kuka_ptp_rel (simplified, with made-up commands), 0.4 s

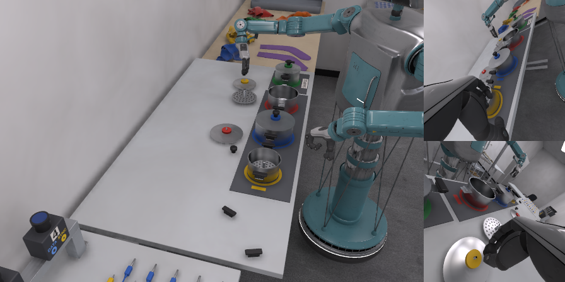R joints 51 57 -31 45 97 -96 -101, 445 -513 941, 0 0 -100, 19 98 0, 21, tips 15 30 125, 21 66 125, 4 66 125. L joints 88 71 -93 103 112 -52 -47, 448 292 1007, 1 0 -100, -37 93 -1, 29, tips 16 -17 107, 16 -77 107, 6 -44 74. Torso joints 363. Base. Camera 1037 1154 1796, -19 -78 -60, -97 24 0

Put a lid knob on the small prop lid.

R: PTP_REL {A1 0.16, A2 -0.13, A3 -0.14, A4 -0.80, A5 -0.40, A6 0.01, A7 -0.76}
R: GRIP(6.4)
L: PTP_REL {A1 -0.14, A2 1.06, A3 0.41, A4 0.25, A5 1.08, A6 -1.00, A7 -1.87}
